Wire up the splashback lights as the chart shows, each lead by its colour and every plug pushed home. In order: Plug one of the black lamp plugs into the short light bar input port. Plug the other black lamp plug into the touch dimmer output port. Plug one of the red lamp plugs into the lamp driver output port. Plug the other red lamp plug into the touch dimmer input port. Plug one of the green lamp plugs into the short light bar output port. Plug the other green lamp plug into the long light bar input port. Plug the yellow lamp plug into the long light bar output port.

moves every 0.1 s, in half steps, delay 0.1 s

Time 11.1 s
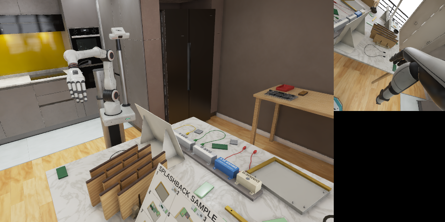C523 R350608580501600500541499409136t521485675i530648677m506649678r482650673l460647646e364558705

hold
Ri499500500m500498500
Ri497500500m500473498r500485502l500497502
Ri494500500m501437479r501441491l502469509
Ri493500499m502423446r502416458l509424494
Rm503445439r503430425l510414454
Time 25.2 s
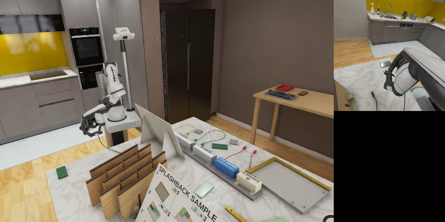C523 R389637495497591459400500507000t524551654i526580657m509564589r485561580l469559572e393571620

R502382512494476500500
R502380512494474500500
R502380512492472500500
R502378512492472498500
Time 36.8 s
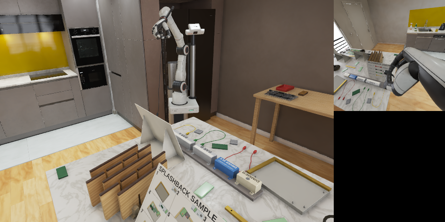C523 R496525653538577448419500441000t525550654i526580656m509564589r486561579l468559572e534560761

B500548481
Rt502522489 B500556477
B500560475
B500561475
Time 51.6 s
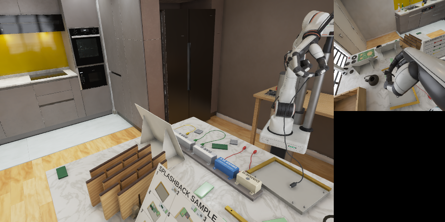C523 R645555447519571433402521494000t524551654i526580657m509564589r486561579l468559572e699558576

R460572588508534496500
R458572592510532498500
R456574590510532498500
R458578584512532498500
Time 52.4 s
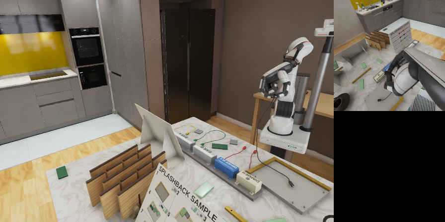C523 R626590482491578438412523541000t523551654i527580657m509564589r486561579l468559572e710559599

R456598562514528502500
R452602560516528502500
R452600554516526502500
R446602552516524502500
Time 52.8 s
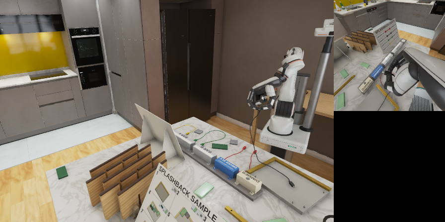C523 R616611495479583448422517560000t523551654i527580657m509564589r486561579l468559572e712560600

R444602548518522502500
R440600540518522502500
R436600534520520502500
R430598530522518502500
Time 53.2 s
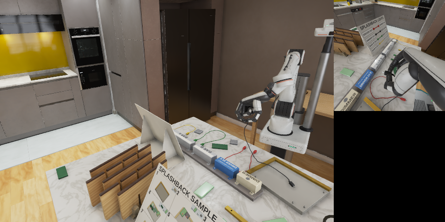C523 R603634506471588463432509573000t523551654i527580657m509564589r486561579l468559572e708558592

R426596526520518502500t505522488i503480488
R428592518518514502500
R432588512516508500500
R436586508510506500500
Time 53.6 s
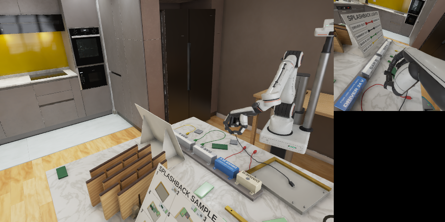C523 R588655511468592478440498580000t524552654i529580657m509564589r486561579l468559572e696558576

R444582504506504500500
R458566500
R472550496
R484532496
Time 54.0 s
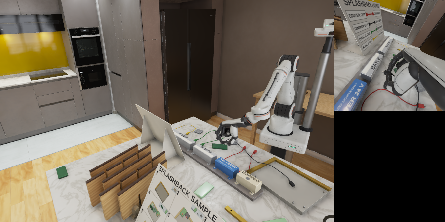C523 R577671511469593483442495581000t525551654i529580657m509564589r486561579l468559572e683562564

R492516496
hold
hold
R500498502
Rt505521488i501479487
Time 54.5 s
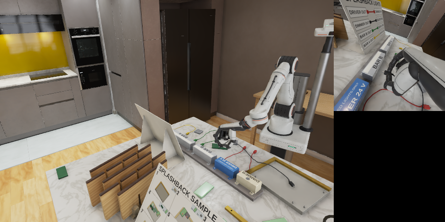C523 R575674511468593483442495581000t525551654i529580657m509564589r486561579l468559572e680563561

hold
hold
hold
hold
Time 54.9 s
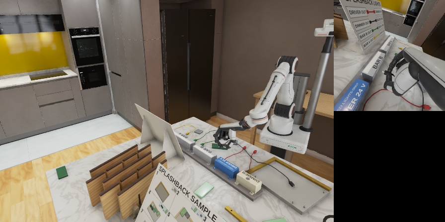C523 R575674511468593483442495581000t524551654i528580657m509564589r486561579l468559572e680564561

R502498502
R504498502
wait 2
R500498502
R498500502
R494508500
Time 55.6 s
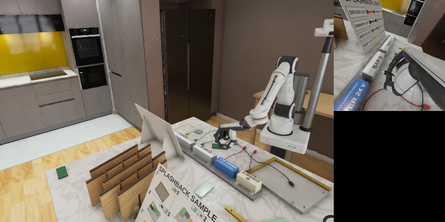C523 R576674511468593483442495581000t524551654i528580657m509564589r486561579l468559572e680563561

R486518500502502500500
R480532500
R476544498500502500500
R482548498
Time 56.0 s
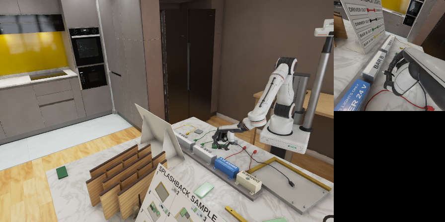C523 R573678510468593484442494582000t524551654i528580657m509564589r486561579l468559572e677565558

R490546498500502502500t506521488i502480487
R498534500
R500520500
hold
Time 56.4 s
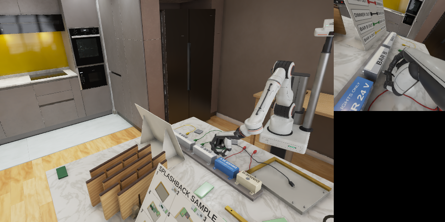C523 R570688510468593485444494582000t525551654i528580657m509564589r486561579l468559572e671569553

hold
hold
R502498502
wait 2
R498498500504502496500
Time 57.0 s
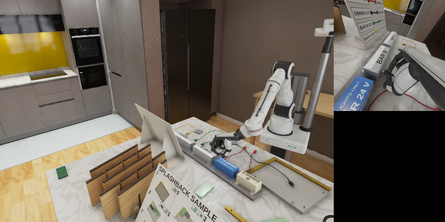C523 R570689510467593485444494582000t526551654i528580657m509564589r486561579l468559572e671569552

R494498498506504492500
R494498496504504494500
R494498496
R496498498
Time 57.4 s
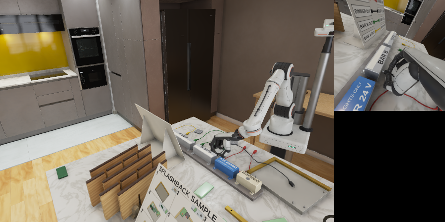C523 R569689509471595488445494583000t526551654i528580657m509564589r486561579l468559572e669571551

R496498498
R496498498
R494498498
R494498496500502500500
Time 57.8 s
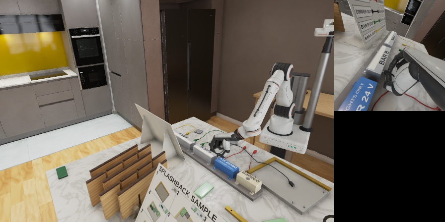C523 R568689508471595488445494583000t526551654i528580657m509564589r486561579l468559572e668571550

R494498496500504500500
R494498496500504500500
R494498496500504500500
R494498496500504500500
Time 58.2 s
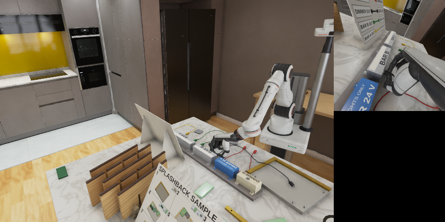C523 R567689508471595489447493585000t525551654i528580657m509564589r486561579l468559572e668572549

R494496494498504500500
hold
R492498494500502500500
Rt507521489
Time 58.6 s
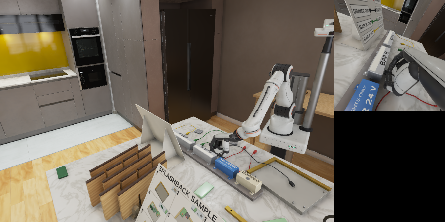C523 R567689508470595489450494586000t524551654i527580657m509564589r486561579l468559572e667573549

R492498494
R492498494500500500500
R490498494
hold
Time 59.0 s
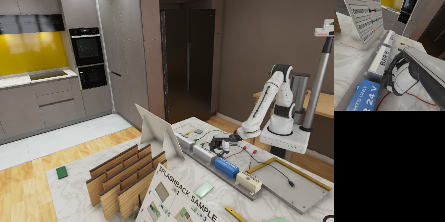C523 R567689508470595490451494587000t524551654i527580657m509564589r486561579l468559572e667573548

R490498494
R490498494
hold
hold
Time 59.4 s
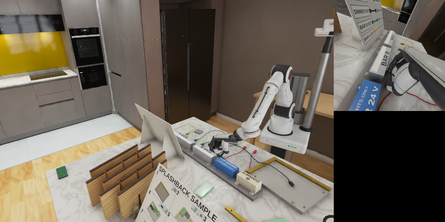C523 R566689507470595490451494587000t524551654i527580657m509564589r486561579l468559572e666574547

R490498494
R488498494
Rt503521490i503479487
hold
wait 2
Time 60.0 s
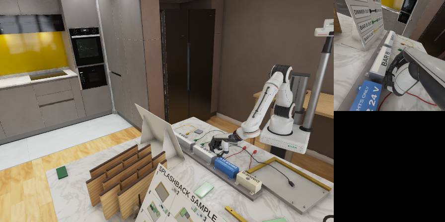C523 R566689507470595490451494587000t523551654i526580657m509564589r486561579l468559572e666574547

R496498498t504516492i504484490
R500498502500500500500t501505498i501494497
R500498502t499499500i499500500
Rt499498500i497502500
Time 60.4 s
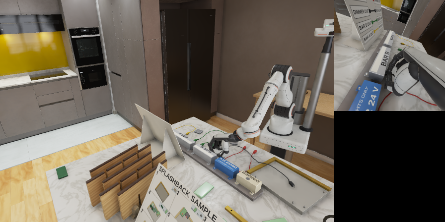C523 R566689507470595490451494587000t523551654i528580657m509564589r486561579l468559572e666574548

R500494502t500498500i499502500
R504488502t501498500i500502500
R508474504t501494501i499507500m500499502r500499502l500499502
R516464502500498500500t501492500i499509499m500499508
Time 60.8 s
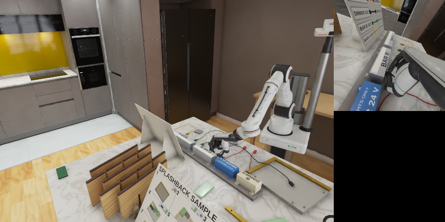C523 R566687507470595490451494587005t522548654i526583657m509564589r486561579l468559572e667573548

R544460486500488500500t501495500i499507499m500497511r500497508l501497507
R572462464498478500500m500498510r500498505l501499504
R592472448498470500500m500500507r500496506l502498508
R598484442498464498500t501501500m500501505r500497505
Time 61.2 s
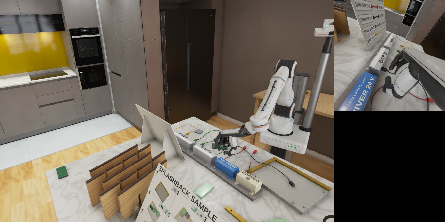C523 R577679502471595486441494581013t523542654i525591656m509561601r486558586l469557578e675568553

R600490440498460498500l501499506
R598492440496458498500r500500503
R598494438496454496500i500499500r500501502
R596496440498454496500r500501502
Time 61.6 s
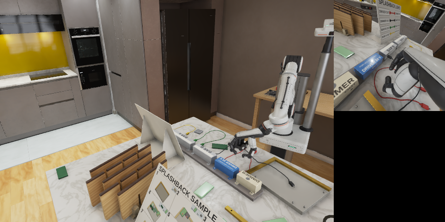C523 R599677488477594477420495560013t524543654i525592656m509562605r486556592l470555584e687562559

R596496438496454496500r500501502
R598498436496452496500
R598498436496454494500
R598498436498456494500
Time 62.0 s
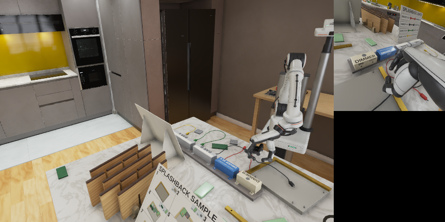C523 R620677474487594469405496530013t524543654i525591656m509562605r486557594l470556585e694560565

R596500434498458496500
R594500434498462496500
R586502440498468496500
R568506450498476496500
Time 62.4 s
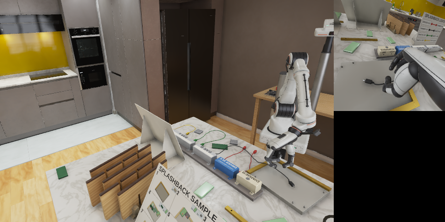C523 R642677459498594467400498501013t524543654i525591656m509562605r486557594l470556585e697559567

R542512466498486496500
R518516480
R504512492
hold
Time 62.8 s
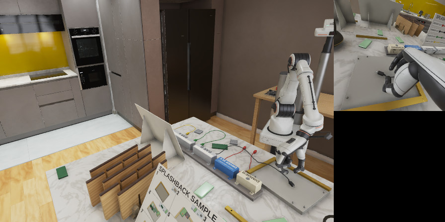C523 R650680452502594467400499493013t524543654i525591656m509562605r486557594l470556585e698560563

hold
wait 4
R498498502
hold
hold
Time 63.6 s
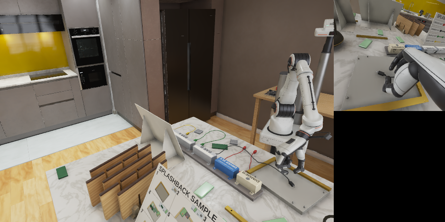C523 R649680452502594466400500493013t524543654i525591656m509562605r486557594l470556585e698560563

hold
R496504494
R494510488
R492518480498498500500
R490522474498498500500
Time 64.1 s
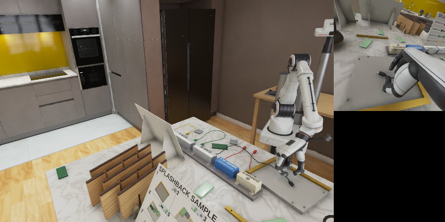C523 R649681451502594466400500493013t524543654i525591656m509562605r486557594l470556585e697561561

R490528476
R492530482
R496524492
R498516500
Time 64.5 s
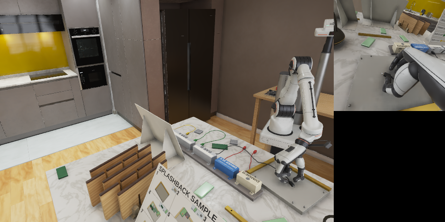C523 R647688445503594466400500492013t524543654i525591656m509562605r486557594l470556585e695563553

R500510502
R500508504
R500506502
R500506502
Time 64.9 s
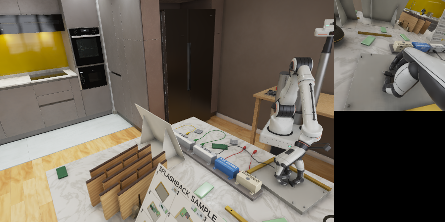C523 R647691445503594466400500492013t524543654i525591656m509562605r486557594l470556585e695564551

R500508502
R500510502t500499501
Ri500500501
Rt500499502
R500510502
hold
Rt500502501i500498501
R500506502t500504501i500496501
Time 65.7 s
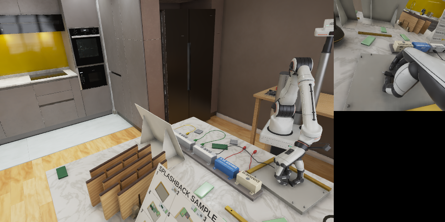C523 R647691445503594465400500492013t525543654i525591656m509562605r486557594l470556585e695564550

R500500502
Ri500496501
Rt499503500i500495500
Ri500495500
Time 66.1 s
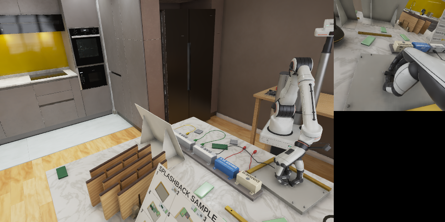C523 R647691445503594466400500492007t525546655i525586657m509562605r486557594l470556585e695564551

Rt500503500i501495500
Rt500503500i501495500
Rt500503500i501495500
Rt500503499i500497498l500500499
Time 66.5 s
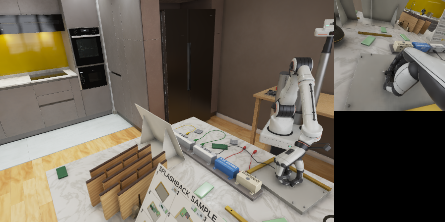C523 R647691445503594466400500492002t525548654i526581657m509562605r486557594l470556585e695564550

Rt501511495i502489494m500500496r500501497l500501497
Rt502519490i503482488m500499495r500500496l501500496
Rt502521490i504481488r500500496l501501496
Rt502522489i501479487m500500495r500500496l501501496
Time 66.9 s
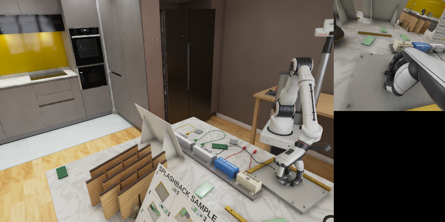C523 R647691445503594466400500492000t525550653i533579656m509561601r486557590l470556582e695564550

Rt502520491i497482490m500500495r500500496l501501496
Rt503521489i502479487r500501496
R500498502i504479487m500500496r500501496l500501497
R500496502m500500496r500501496l500501497
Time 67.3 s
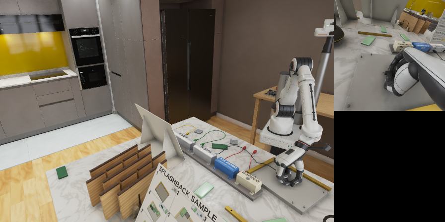C523 R647691445503594466400500492000t524551654i527580657m509561596r486557586l470557577e695564550

R500492502t503521490m500500496r500501496l500501497
R500486502t503517492i504483490m500501496r499501496l500501497
R500476502t503513495i503487493m500501496r499501496l500501497
R498466502t502509496i501490494m500501497r499502497
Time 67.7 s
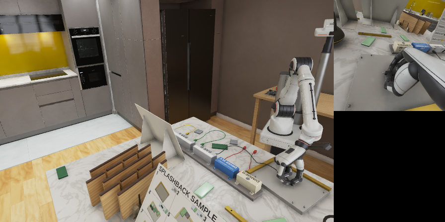C523 R647689445503594466400500492000t524551654i527580657m509562591r486558581l470559574e695564551

R496446486500508500500m500502498l500501499
R494424462500520500500m500502500r500503500
R492420438500528500500t502511495i502488494
R490432426500534500500t502514494i502486493
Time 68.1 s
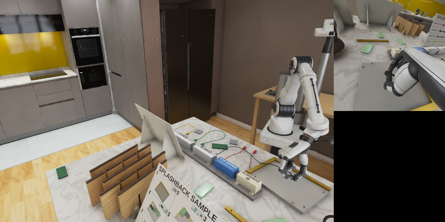C523 R646676439499594465400500502001t524550654i526580657m509564588r486561579l469560572e696563553

R472444438500538500500t502516493i502484491
R448454462500540500500t503518491i503482489
R430474508500542500500t503521490i504480488
R424498552500546500500t504522489i505479487
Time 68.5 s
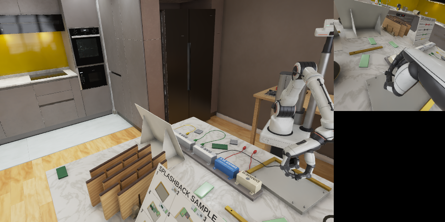C523 R637665429490594467405500530001t524550654i526580657m509564588r486561579l469560572e695569541

R424516578498548500500
R426522582500548500500
R426528580502546502500
R426532578502544502500
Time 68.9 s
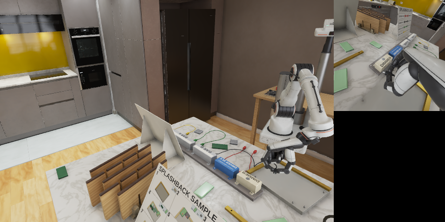C523 R621668445480594472421501561000t524550654i526580657m509564588r486561579l469560572e690571539

R430540576502542502500
R434546574500538500500
R452554554500530500500
R472556532502522502500t504523488i505477486
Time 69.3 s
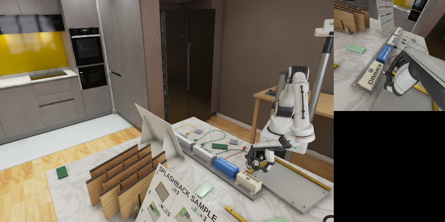C523 R606678460473594479442501581000t524550654i526580657m509564588r486561579l469560572e683574536

R490546514502512502500i505478487
R498530504t503520490i504480488
R500514502t503519491i504480489
Rt503517492i504482490r499500499
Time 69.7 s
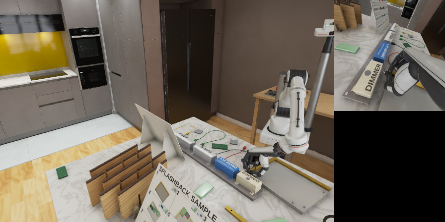C523 R604687463471594482448500585000t523550654i526580657m509564588r486561579l469560572e680578532

Rt503513495i502486493m500500499r499501498l500500499
Rt502511496i502488494r499501499
Rt502512495l501500500
Rm500500501r500500501
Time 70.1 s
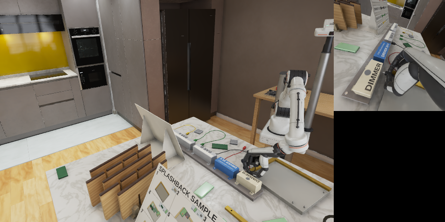C523 R603687463471594482448500585001t523550655i526579658m509564588r485562578l468560571e680578531

hold
hold
hold
R496504500502504504500
R494508496504508508500
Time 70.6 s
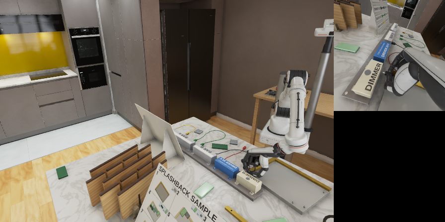C523 R603687463471594482448500585001t523550655i526579658m509564589r485562579l469560571e680578531

R494510496t503513495i503487493l500499501
R496508498t502512495i502488494
hold
R500500502500500500500l501500500
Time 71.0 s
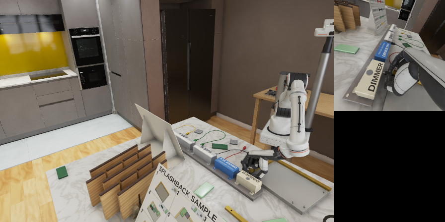C523 R602689462467593485451497587001t523550655i526579658m509564589r485562579l468559572e679581528

hold
R498498500
R496498500
R494498500
R494498498
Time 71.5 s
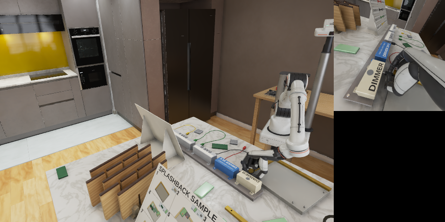C523 R602689461467593485451496587001t523550655i526579658m509564589r485562579l468559572e678582527

R494498498
R494500498500502500500t503514494i503486492
R494498498t504516493i504484491
R494498496500502500500t504518491i504482489
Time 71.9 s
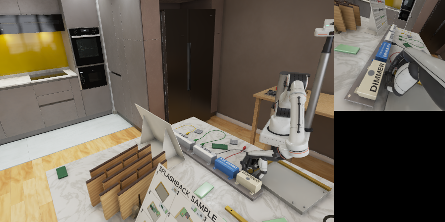C523 R601689461467593486452496587000t522550654i526579658m509564589r485562579l468559572e678583527

R492498496t504520490i502480487
Rt505522489i501478486
R494500498500502500500t506523488i505477485
R492498496
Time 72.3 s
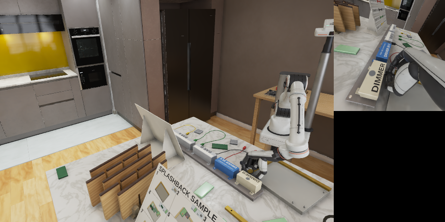C523 R600689460467593486453496588000t522551654i526580658m509564589r485562579l468559572e678583526

hold
R492498496
hold
R490500496
hold
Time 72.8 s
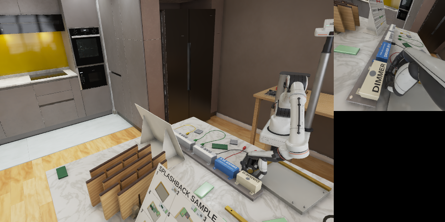C523 R600689460467593486454496588000t521551654i526580658m509564589r485562579l468559572e677584526

R490498494
R488498494
R488498494
hold
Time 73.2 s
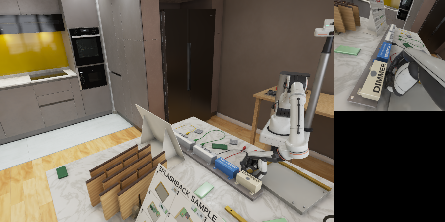C523 R600689460466593486453496588000t521551654i526580658m509564589r485562579l468559572e677584525

R490500496
hold
R488498494
hold
hold
